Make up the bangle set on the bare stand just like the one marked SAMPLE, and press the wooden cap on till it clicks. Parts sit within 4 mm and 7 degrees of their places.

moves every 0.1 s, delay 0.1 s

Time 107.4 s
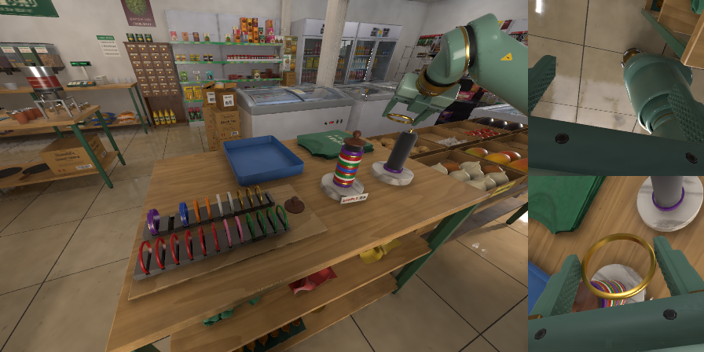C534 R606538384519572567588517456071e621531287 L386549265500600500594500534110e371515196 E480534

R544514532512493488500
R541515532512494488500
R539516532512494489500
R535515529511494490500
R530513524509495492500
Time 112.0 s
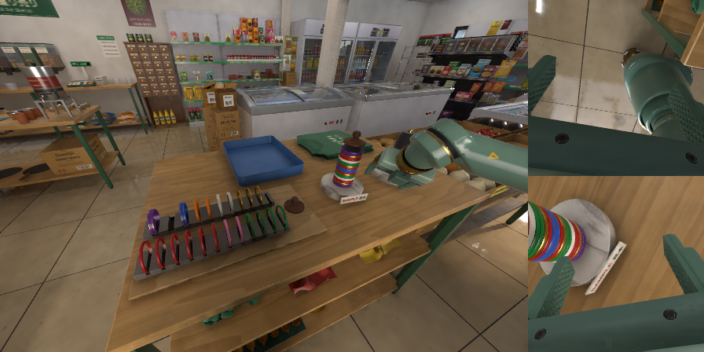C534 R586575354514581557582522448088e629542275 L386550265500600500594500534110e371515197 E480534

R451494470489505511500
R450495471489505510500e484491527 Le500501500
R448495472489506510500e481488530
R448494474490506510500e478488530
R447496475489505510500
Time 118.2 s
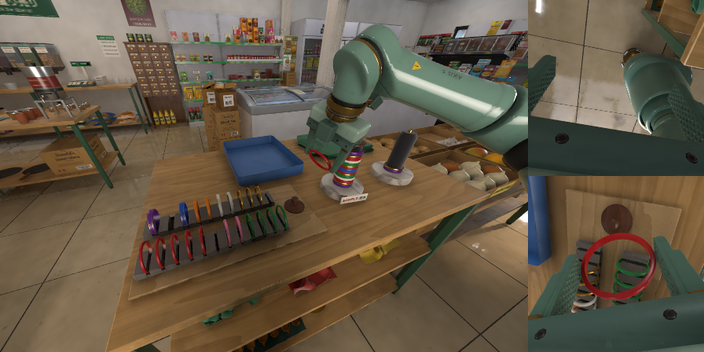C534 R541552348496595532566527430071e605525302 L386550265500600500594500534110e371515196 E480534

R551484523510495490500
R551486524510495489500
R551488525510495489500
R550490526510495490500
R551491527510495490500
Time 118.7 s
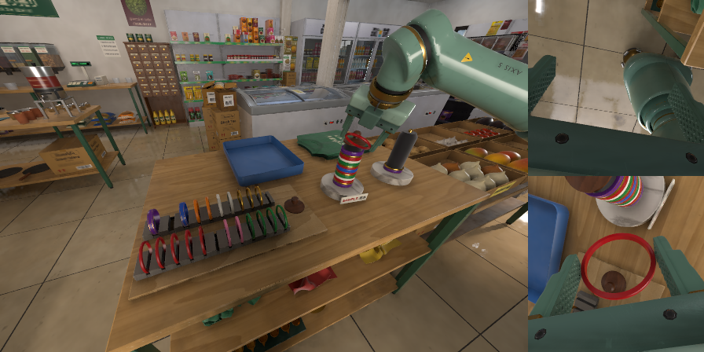C534 R567545360508587548577525441071e615526293 L386550265500600500594500534110e371515196 E480534

R551493528510494489500
R550494528510494489500
R548497529510495489500
R549499530511495489500
R548500531511495490500
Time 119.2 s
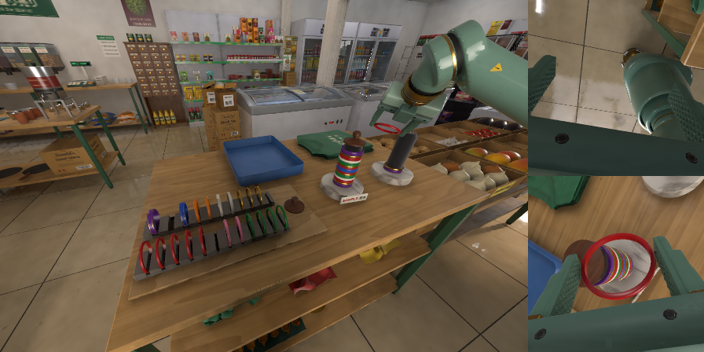C534 R593542375517575563586519453071e621532287 L386550265500600500594500534110e371515196 E480534

R547502531511494490500
R546504532510494490500
R545506533510495489500
R544508533511495489500
R542510532511494490500e501504501
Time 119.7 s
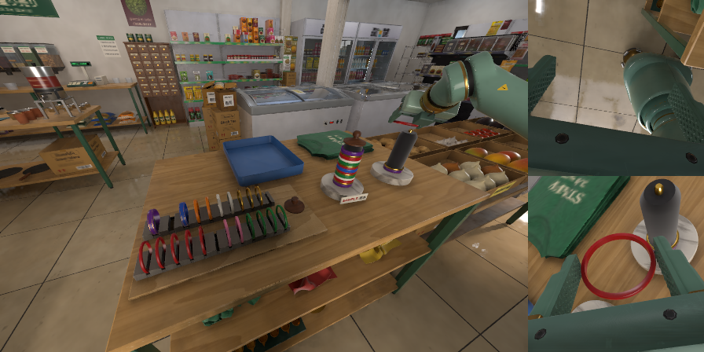C534 R617544393523559577593510465071e623537285 L386550265500600500594500534110e371515196 E480534

R539511531510495491500e499502503
R534510527509496492500e496501507
R526509522507497493500
R518506515505497495500
R511503508503498497500
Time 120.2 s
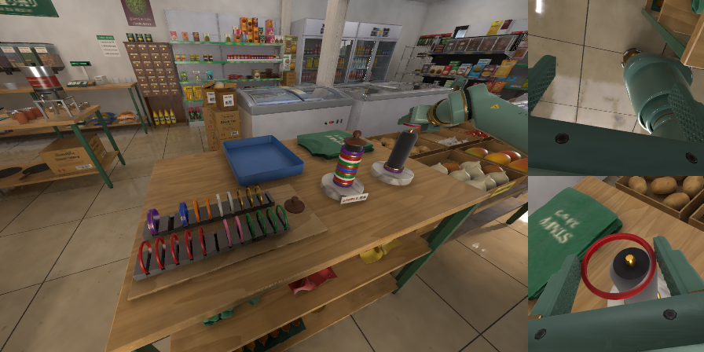C534 R635549407523544587596502473071e621537288 L386549264500600500594500534110e371515196 E480534

hold
R501500500500500499500
R500500500
hold
hold
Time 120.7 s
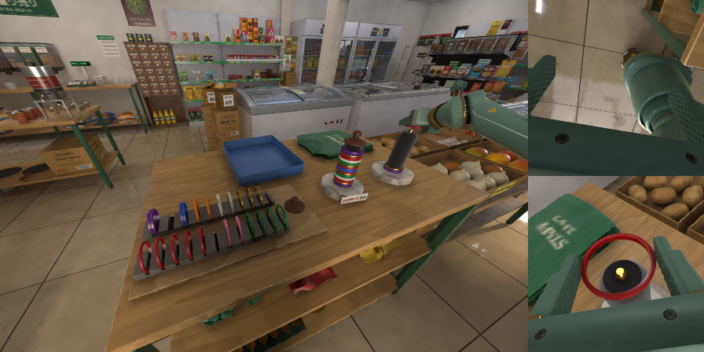C534 R637550408523542588597500475071e620537289 L386549265500600500594500534110e371515196 E480534

R500505499
R500511499
R500518499499500500500
R500523499
R500526500
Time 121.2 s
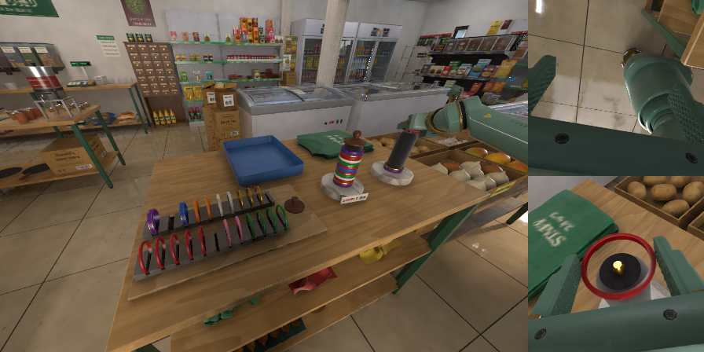C534 R637555408523543587597500475071e621539289 L386549265500600500594500534110e371515196 E480534

R500529500
R500533499
R500536499
R500539499
R500539499
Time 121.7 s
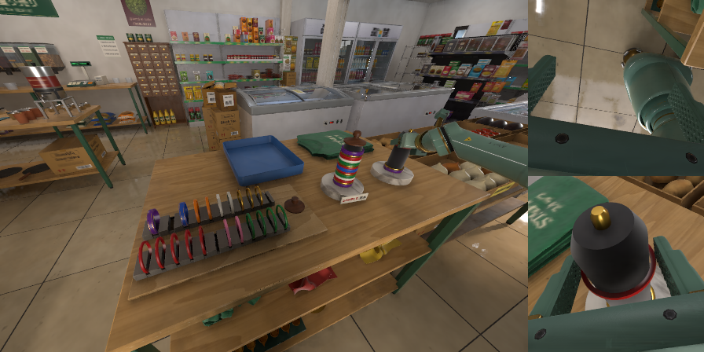C534 R637573408523543587597500474071e621544289 L386549265500600500594500534110e371515196 E480534

R500536499
R500530499
R500523499
R500515499500500500517
R500507499
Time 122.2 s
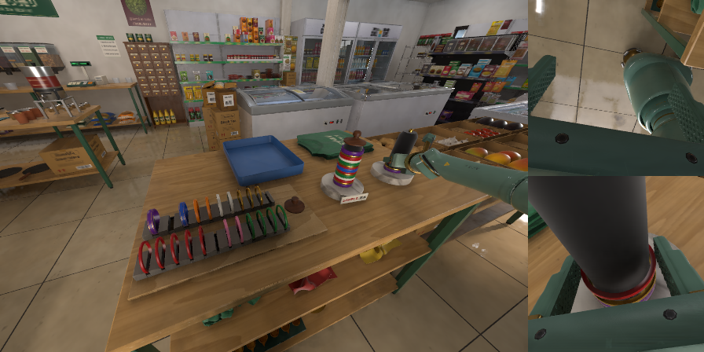C534 R637589408523543587597500474073e619548291 L386549265500600500594500534110e371515196 E480534

hold
hold
hold
hold
R499498494
R497495486499500501500
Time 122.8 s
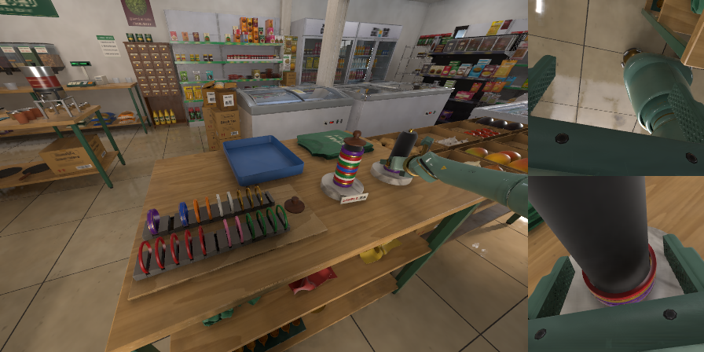C534 R636590407523543587597499474088e620548290 L386549265500600500594500534110e371515196 E480534

R495492476498501502500
R491490467498501502500
R487488459498502503500
R483485455497502504500
R476484455494503505500
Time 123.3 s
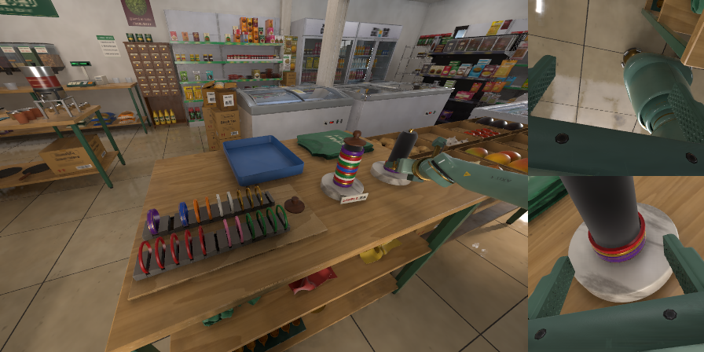C534 R631584389524547585596503471088e630544273 L386549265500600500594500534110e371515196 E480534

R470485460493503507500
R463487465491504509500e506499485
R458488467490505510500e503500494
R455488470490505510500e499500502
R455488471490505510500
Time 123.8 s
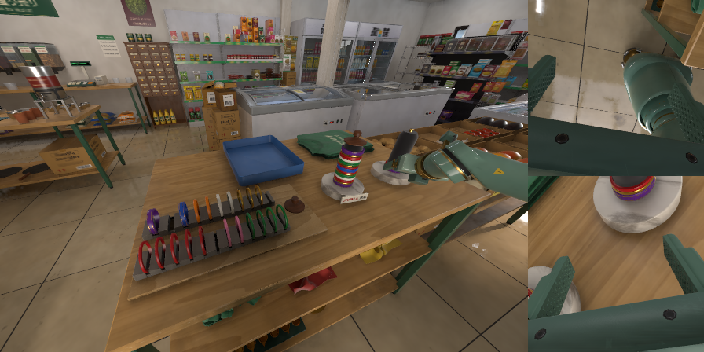C534 R611577370522562575592513463088e632543266 L386549265500600500594500534110e371515196 E480534

R453490472489506510500
R451491473489506510500
R450493474489505510500
R450493475490505510500
R450494475490506510500
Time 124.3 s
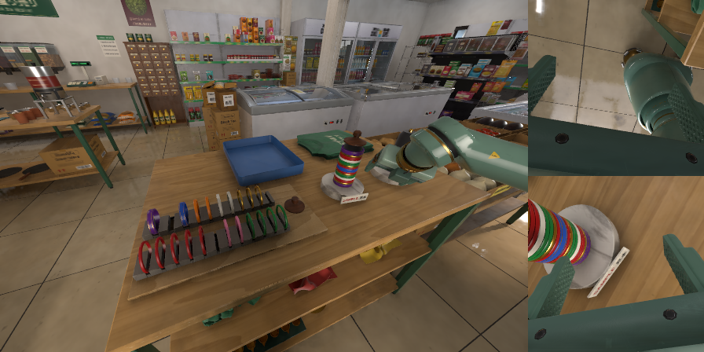C534 R585572356516578561584521451088e629542275 L386549264500600500594500534110e371515196 E480534

R449495476489506510500
R448495478489505510500e482490532
R447496478489505510500e478489532
R447496478490505510500
R446498479490505510500
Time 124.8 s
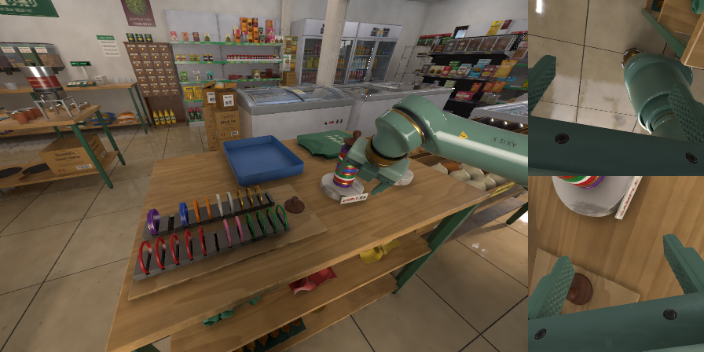C534 R558570345506589544574526438088e618538292 L386549265500600500594500534110e371515196 E480534

R446499481490506510500
R445499481489506510500
R445499481490505510500
R445500482490505511500
R445500483490505511500
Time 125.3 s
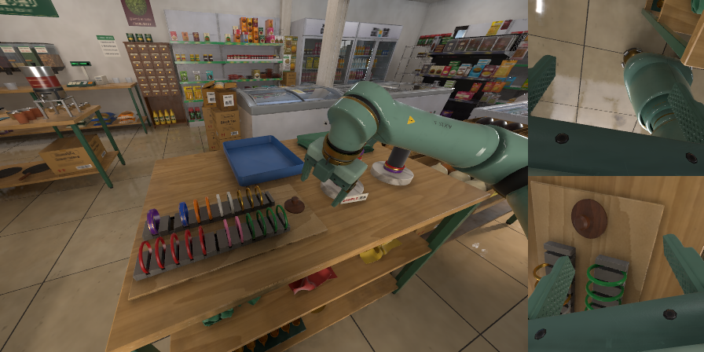C534 R529570335493596528562526426088e601538308 L386549265500600500594500534110e371515196 E480534

R445500483490505510500
R445500482490505510500e461506519
R444500482490505511500
R445499483491505511500
R446499483491505510500
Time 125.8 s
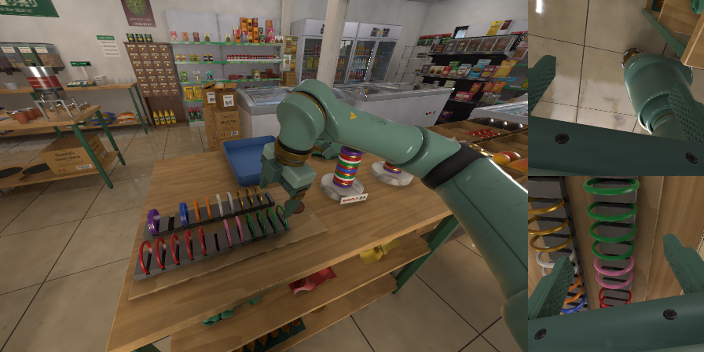C534 R500570327477597513550523417088e580542318 L386550265500600500594500534110e371515197 E480534

R445499483491505510500
R445499483490505510500
R445500483490506511500
R448503485491505510500
R457513489493504508500
